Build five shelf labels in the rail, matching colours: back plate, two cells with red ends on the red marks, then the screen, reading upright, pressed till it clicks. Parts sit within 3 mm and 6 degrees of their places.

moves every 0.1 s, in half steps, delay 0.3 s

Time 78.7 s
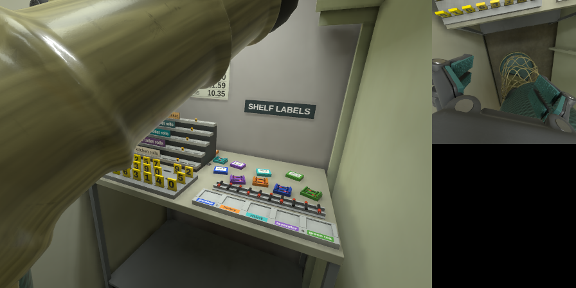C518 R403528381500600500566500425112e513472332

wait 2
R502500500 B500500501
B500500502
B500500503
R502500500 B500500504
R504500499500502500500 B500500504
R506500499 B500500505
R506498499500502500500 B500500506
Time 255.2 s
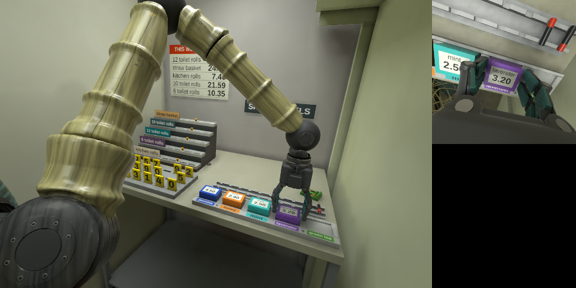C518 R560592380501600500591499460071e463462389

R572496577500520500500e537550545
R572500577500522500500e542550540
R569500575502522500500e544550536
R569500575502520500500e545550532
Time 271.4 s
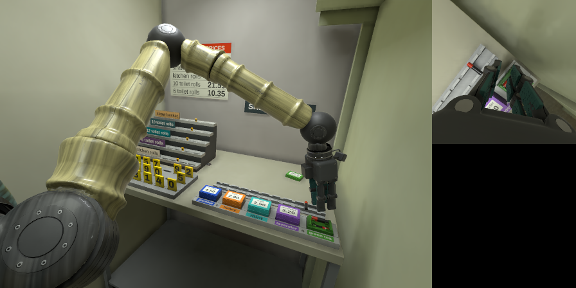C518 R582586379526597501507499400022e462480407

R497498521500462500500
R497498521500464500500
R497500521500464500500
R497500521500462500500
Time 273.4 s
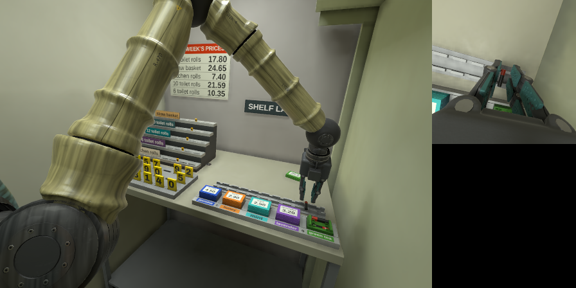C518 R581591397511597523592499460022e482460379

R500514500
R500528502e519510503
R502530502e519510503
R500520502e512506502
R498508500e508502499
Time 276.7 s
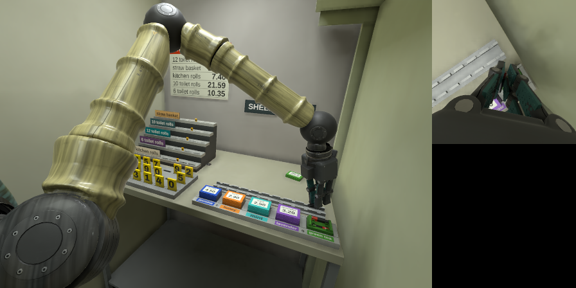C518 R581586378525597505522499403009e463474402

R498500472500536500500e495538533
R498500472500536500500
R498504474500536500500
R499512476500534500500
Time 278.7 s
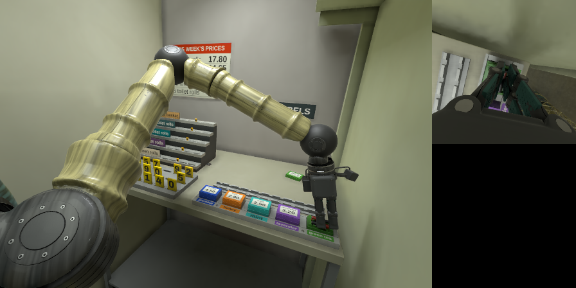C518 R580594365524596489460500408009e464493417

hold
R500510500
R500502500500502500510e499508506
R500500500500502500505
hold
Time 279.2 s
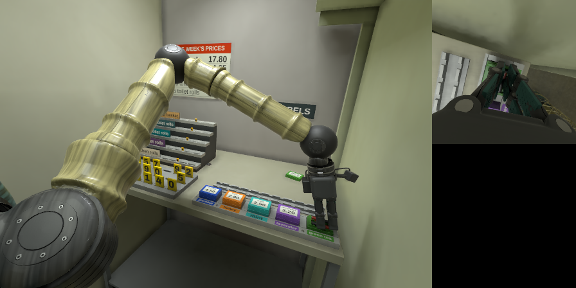C518 R580594365524596489460500408009e464493416

hold
R500498498
R500486498
R501472504
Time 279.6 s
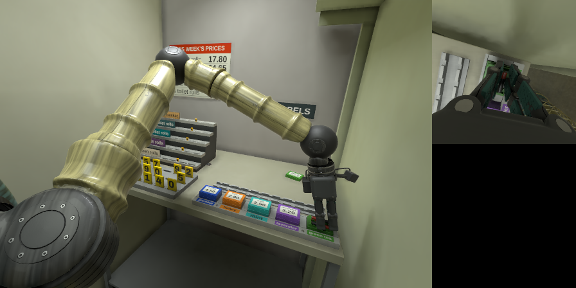C518 R580594365524596489460500408014e464494417

R501464524500502502500
R505468548501504504500e483514510
R511482575503506506500e486526518
R514494595503510508540e493532519
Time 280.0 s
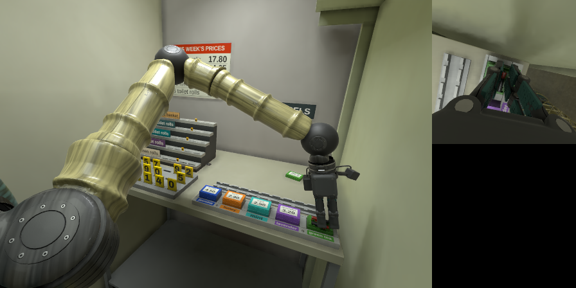C518 R580589367524597489459500409014e462493417

R513500605505510507540e499532518
R513500605505510507540e502530516
R515500605505510507523e510528513
R515502605505510507500e514524510
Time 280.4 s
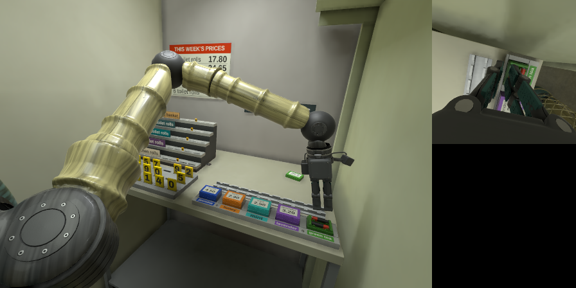C518 R583587383519598489454499411030e460500421

R515502607507510507500e518522510
R515500605507510507500e522524509
R515500605507510507500e527522506
R517502605507510507500e529520504
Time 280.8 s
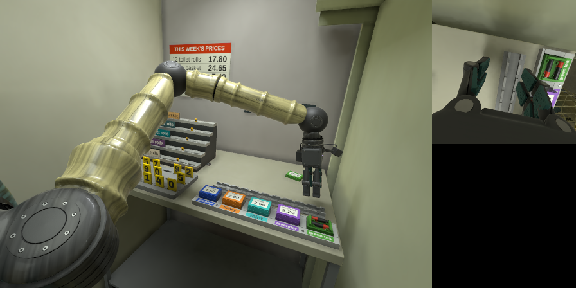C518 R586587409512599491447499415066e462506424

R515502607507512507500e533520503
R515502603507512507500e539522502
R514502599509510505500e536520501
R515508589509508505500e536522501
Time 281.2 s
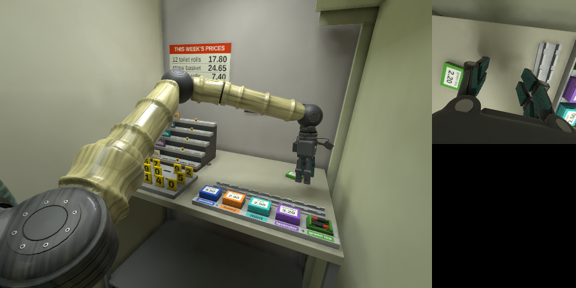C518 R590588431506600494440499420066e468511425

R510516571507506505500
R507524551505504503500
R505524532504504501500
R502516516
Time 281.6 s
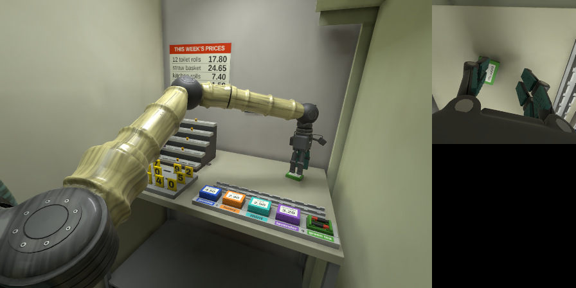C518 R592589449502600497435499424066e476517426

R501506504
R498500500
hold
hold
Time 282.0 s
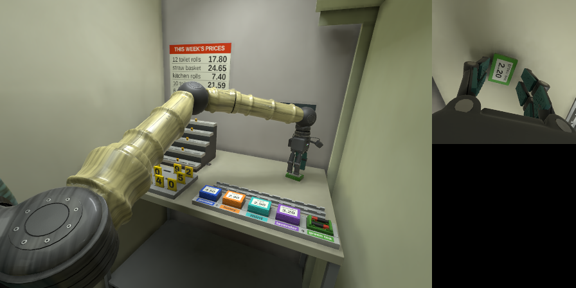C518 R594594455500600499433499425066e478519426

hold
R500510500
R502520502
R502526502
R500526500e503518506
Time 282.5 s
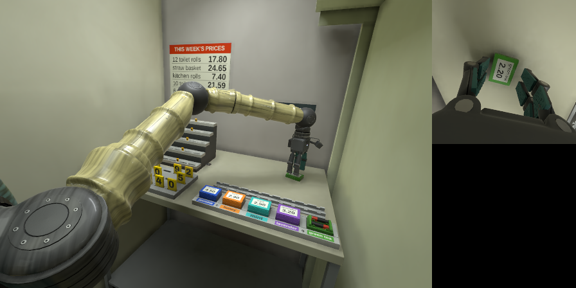C518 R594594455500600499434500425066e478519426

R498518498e501516506
R498510498
R498504500
hold
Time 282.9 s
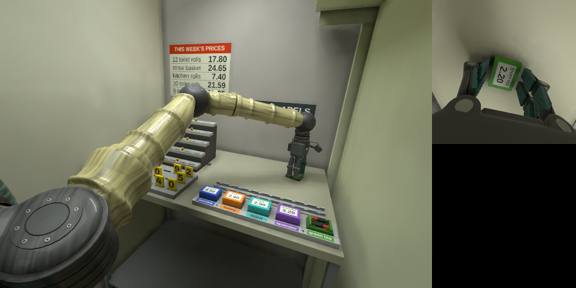C518 R594600456500600499434500425066e479522427

hold
R500496498500500500460
R500496498500500500460
R498498498500500500460
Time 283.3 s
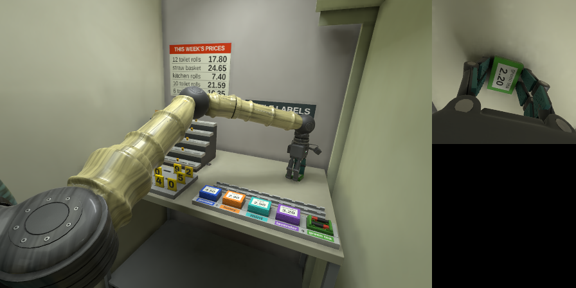C518 R594602456500600499434500425066e479523427

R498500498500500500490
R498498498500500500490
R500498500500500500490
hold
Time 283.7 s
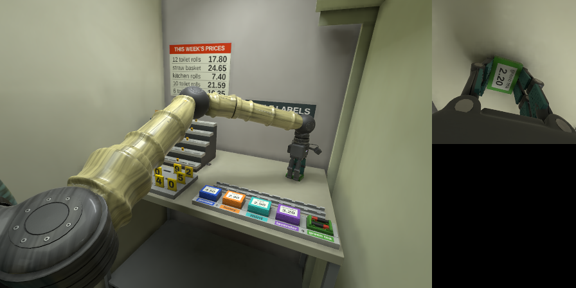C518 R594601456500600499434500425051e479523427

hold
R498498498
hold
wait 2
R498484498
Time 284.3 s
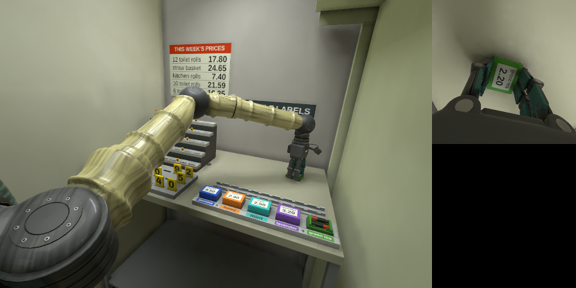C518 R594601456500600499434500425051e479523427

R498468498500498500500
R497452490500490500500
R495446482500480500500e493470491
R492448475500472500500e490466489
R491460469500466500500e490464487
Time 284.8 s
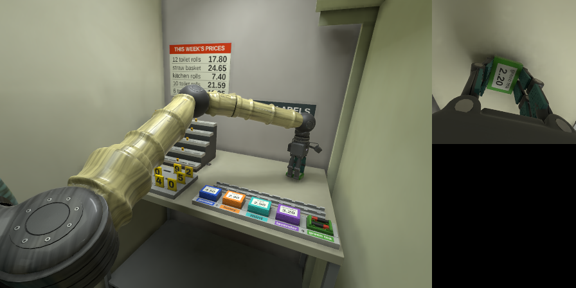C518 R594596455500600499436499423051e479519426

R493474467500462500500e492466487
R495486464500462500500e494470489
R493492467500462500500e494472489
R493496467498462500500e494474489
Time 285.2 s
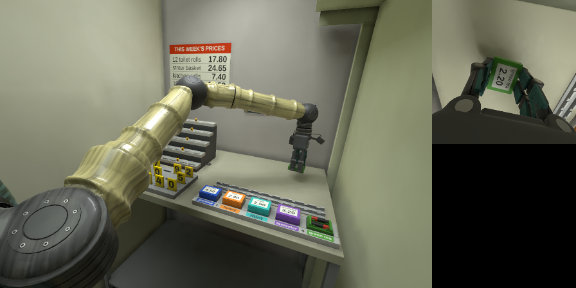C518 R593588449500600500456500410051e476511423

R493498467498462500500e496474488
R493498467500462500500e496474488
R491498467500464500500
R491498467500464500500
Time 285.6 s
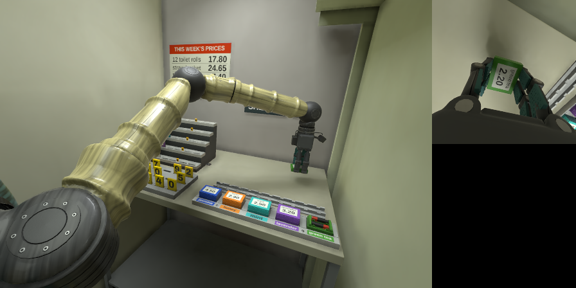C518 R592587443500600499480499402051e475505421

R493498467500462500500
R495498464498462500500e500472484
R493498467498462500500e500474486
R493498467500462500500e500474484
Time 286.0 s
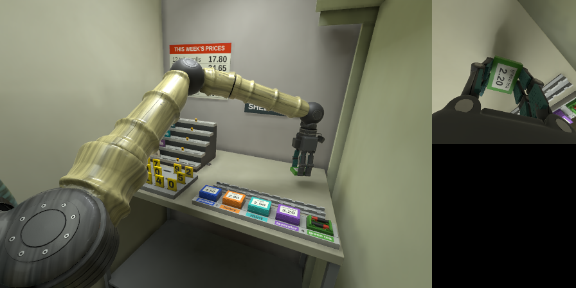C518 R590587436500600500508500400051e475499417

R493498467500462500500
R493498465500464500500
R491496467500464500500
R491498467500462500500
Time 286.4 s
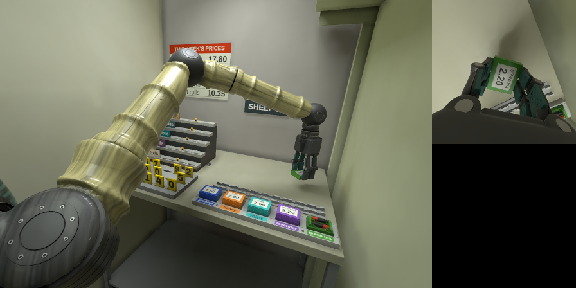C518 R589587427500600500540499408051e475493414

R493498467498462500500e505472479
R493498467498462500500e505474479
R493498467500462500500e504472475
R493498467500462500500
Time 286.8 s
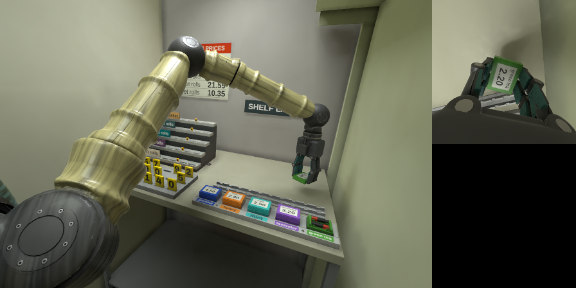C518 R588587421500600500561500421051e476485408

R493498467500462500500
R493498467500462500500
R493498467500464500500
R493498467498464500500e508472471
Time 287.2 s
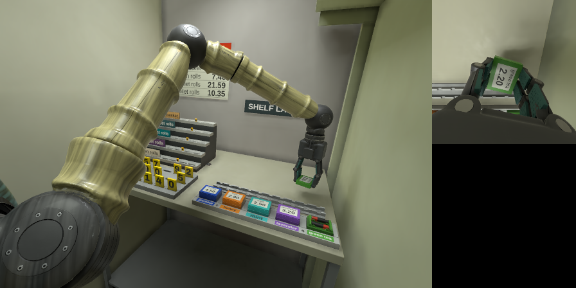C518 R586587413500600500583500444051e478479402

R493498467498462500500e508474471
R491498467500462500500e509472466
R493498467500462500500e511470464
R493498465500462500500e511470462
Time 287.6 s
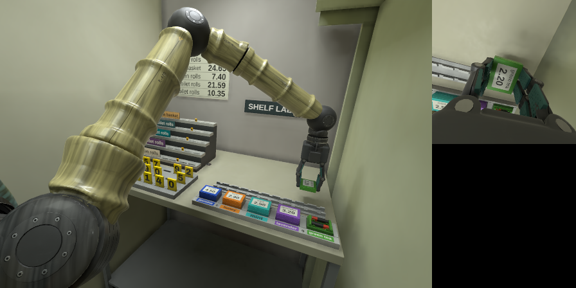C518 R585587406500600499595500470051e480472395

R493498467500462500500
R491498467500464500500
R493498467500464500500
R493498467498462500500
